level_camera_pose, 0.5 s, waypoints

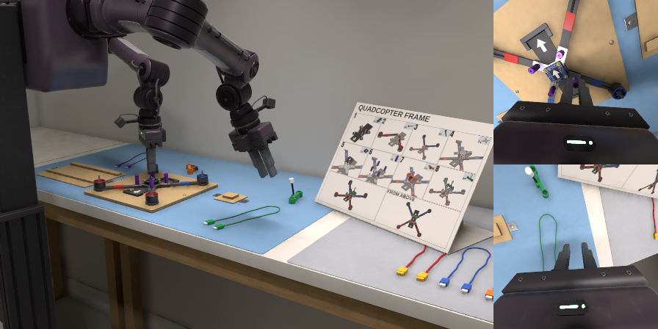R 49 363 1259, 38 92 4, 67 -25 -70, 22. L -289 432 1558, -1 100 1, -38 -1 93, 10. Base. Camera 494, 0 26 96, 100 1 0
R512591565538592504567475430022 L428608639499600501462499593010 B500500500

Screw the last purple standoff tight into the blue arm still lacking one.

L428610639499600501472499596000
